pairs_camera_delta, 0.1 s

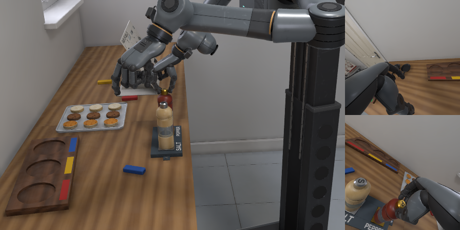R -28 -93 1624, 6 91 42, -99 -1 15, 21, tips 17 28 123, 25 67 125, 6 65 124, -14 43 56. L -98 -70 1126, -6 83 55, 77 -31 55, 46, tips 17 -4 124, 27 -88 125, 6 -44 75, -13 -40 66. Base. Camera 1610, -6 -91 -41

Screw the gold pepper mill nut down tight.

R: position x=-1 y=+0 z=+1 rotation rx=-1.2 ry=-19.2 rz=-8.8 grip=+4 thumb thumb_x=+0 thumb_y=-3 thumb_z=+0 index index_x=+0 index_y=+1 index_z=+0 middle middle_x=+0 middle_y=+3 middle_z=+0 ring ring_x=+0 ring_y=+0 ring_z=+0 | L: position x=+0 y=+0 z=+1 grip=-1 thumb thumb_x=+0 thumb_y=+0 thumb_z=+0 index index_x=+0 index_y=+0 index_z=+0 middle middle_x=+0 middle_y=+0 middle_z=+0 ring ring_x=+0 ring_y=+0 ring_z=+0 | base forward=+0 left=+0 turn_left=+0.0
